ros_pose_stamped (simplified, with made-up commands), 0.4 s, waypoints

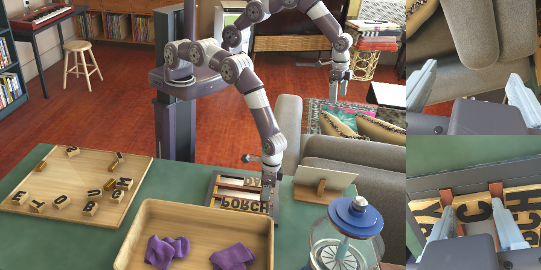R 553 -265 50, -5 8 -100, 49 -87 -10, 49. L 569 235 258, 15 0 -99, 0 -100 0, 94. Base. Camera 974 -1158 895, -53 66 -54, 77 64 3
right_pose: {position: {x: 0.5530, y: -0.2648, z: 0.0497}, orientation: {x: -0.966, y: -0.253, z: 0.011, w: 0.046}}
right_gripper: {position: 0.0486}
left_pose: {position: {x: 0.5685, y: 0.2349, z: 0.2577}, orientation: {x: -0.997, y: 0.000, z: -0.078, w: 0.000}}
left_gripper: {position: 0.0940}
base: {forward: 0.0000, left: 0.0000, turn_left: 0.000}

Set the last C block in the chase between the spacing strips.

right_pose: {position: {x: 0.5544, y: -0.2614, z: 0.0363}, orientation: {x: -0.967, y: -0.254, z: -0.002, w: 0.003}}
right_gripper: {position: 0.0396}
left_pose: {position: {x: 0.5682, y: 0.2353, z: 0.2578}, orientation: {x: -0.997, y: 0.000, z: -0.078, w: 0.001}}
